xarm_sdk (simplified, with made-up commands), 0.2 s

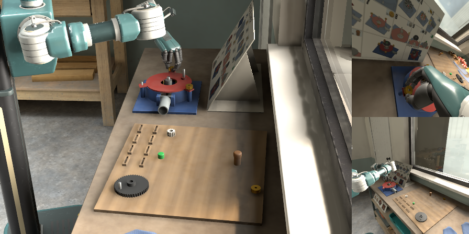R 515 91 74, 0 1 -100, 52 -86 -1, 15, tips 10 30 124, 25 60 125, 5 62 125, -11 43 56, -22 42 51. Base. Camera 152 -1812 906, 17 86 -47, 98 -21 -3
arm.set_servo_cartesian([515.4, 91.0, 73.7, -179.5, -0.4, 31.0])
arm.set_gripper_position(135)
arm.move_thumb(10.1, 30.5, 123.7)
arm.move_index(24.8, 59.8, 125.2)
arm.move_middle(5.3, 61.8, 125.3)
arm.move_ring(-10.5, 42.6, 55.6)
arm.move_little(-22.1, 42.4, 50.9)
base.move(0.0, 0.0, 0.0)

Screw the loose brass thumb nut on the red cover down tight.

arm.set_servo_cartesian([516.2, 91.6, 73.0, -179.4, 0.3, 8.7])
arm.set_gripper_position(7)
arm.move_thumb(22.0, 49.9, 117.3)
arm.move_index(22.2, 51.4, 122.2)
arm.move_middle(5.3, 52.6, 121.2)
arm.move_ring(-10.8, 42.8, 55.3)
arm.move_little(-21.6, 42.0, 51.3)
base.move(0.2, 0.1, 0.0)
